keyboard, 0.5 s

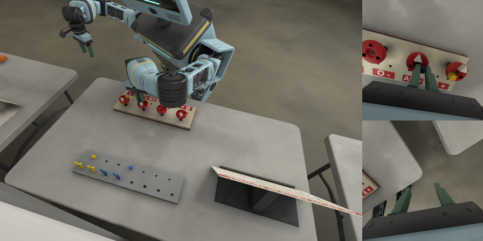R -514 604 955, 0 100 1, -80 -1 60, 59. L -183 694 678, -1 100 -1, -97 0 25, 13. Base. Camera 788, 4 79 62, 100 -6 0

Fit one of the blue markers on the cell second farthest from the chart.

L> r1 z15
